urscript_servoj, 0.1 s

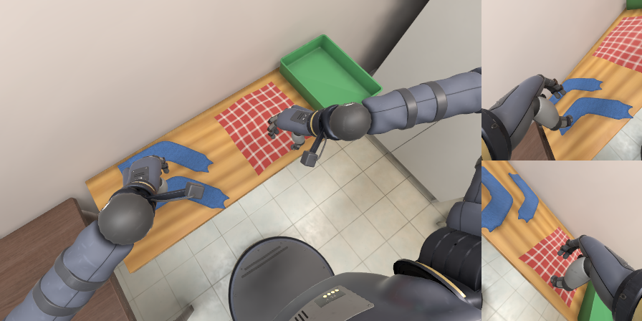R joints 116 60 -120 132 62 -54 62, 460 -180 145, 0 0 -100, 94 35 0, 47, tips 15 15 124, 24 77 126, 6 78 125, -10 40 66, -22 39 60. L joints 82 51 -70 124 62 -84 57, 497 147 198, 0 0 -100, -97 24 0, 47, tips 15 -15 124, 24 -77 126, 6 -77 125, -10 -40 66, -22 -39 60. Torso joints 641. Base. Camera 275 63 751, 30 -17 -94, -51 -86 -1
servoj([2.0302, 1.0508, -2.0989, 2.3081, 1.0736, -0.9476, 1.0881]) # right
rq_move(129) # right
set_thumb([0.015, 0.015, 0.124]) # right
set_index([0.024, 0.077, 0.126]) # right
set_middle([0.006, 0.078, 0.125]) # right
set_ring([-0.010, 0.040, 0.066]) # right
set_little([-0.022, 0.039, 0.060]) # right
servoj([1.4299, 0.8837, -1.2264, 2.1727, 1.0776, -1.4663, 0.9963]) # left
rq_move(129) # left
set_thumb([0.015, -0.015, 0.124]) # left
set_index([0.024, -0.077, 0.126]) # left
set_middle([0.006, -0.077, 0.125]) # left
set_ring([-0.010, -0.040, 0.066]) # left
set_little([-0.022, -0.039, 0.060]) # left
set_torso([0.641])
set_base([0.000, 0.000, 0.0000])

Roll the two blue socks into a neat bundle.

servoj([2.0301, 1.0587, -2.0980, 2.3261, 1.0667, -0.9566, 1.0984]) # right
rq_move(166) # right
set_thumb([0.016, 0.022, 0.123]) # right
set_index([0.023, 0.073, 0.125]) # right
set_middle([0.006, 0.073, 0.124]) # right
set_ring([-0.010, 0.040, 0.065]) # right
set_little([-0.021, 0.039, 0.059]) # right
servoj([1.3358, 1.0172, -1.2348, 2.2814, 1.0477, -1.3595, 0.9420]) # left
rq_move(166) # left
set_thumb([0.016, -0.022, 0.123]) # left
set_index([0.023, -0.073, 0.125]) # left
set_middle([0.006, -0.073, 0.124]) # left
set_ring([-0.010, -0.040, 0.065]) # left
set_little([-0.021, -0.039, 0.059]) # left
